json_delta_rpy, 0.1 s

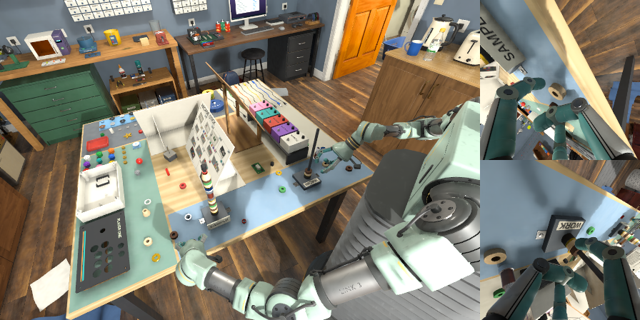R 404 -177 78, 43 47 -77, 47 61 64, 51, tips 0 29 102, 31 18 147, -31 18 147. L 625 451 15, 57 -32 -75, -65 37 -66, 50, tips 0 -29 103, 31 -17 147, -31 -18 146. Base. Camera 198 604 857, 49 -52 -70, -76 -64 -5

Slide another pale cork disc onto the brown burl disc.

{"left": {"position": {"x": 0.1, "y": -0.2, "z": -0.3}}}
